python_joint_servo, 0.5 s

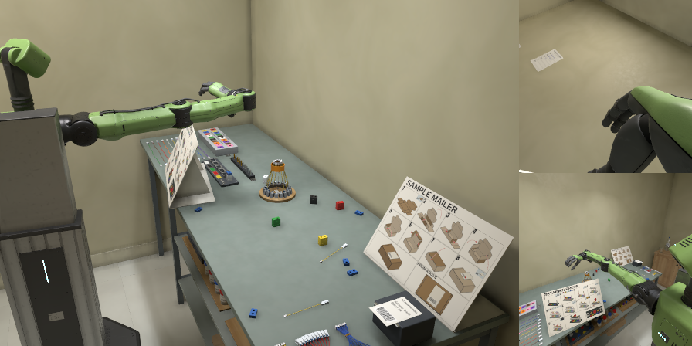R joints 3 92 20 105 73, 346 -659 393, 78 30 -55, 33 56 76, 62, tips 15 9 124, 21 86 125, 4 86 125, -12 86 122. Torso joints 662. Base. Camera -1577 -322 913, 88 -26 -41, -28 -96 -1
arm.servo_j([0.044, 1.599, 0.347, 1.831, 1.275])
arm.gripper.move(0.062)
arm.move_thumb(0.015, 0.009, 0.124)
arm.move_index(0.021, 0.086, 0.125)
arm.move_middle(0.004, 0.086, 0.125)
arm.move_ring(-0.012, 0.086, 0.122)
torso.move(0.662)
base.move(0.000, 0.000, 0.000)

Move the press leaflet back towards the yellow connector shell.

arm.servo_j([-0.030, 1.603, 0.363, 1.859, 1.278])
arm.move_middle(0.004, 0.085, 0.125)
base.move(0.000, 0.000, -0.001)
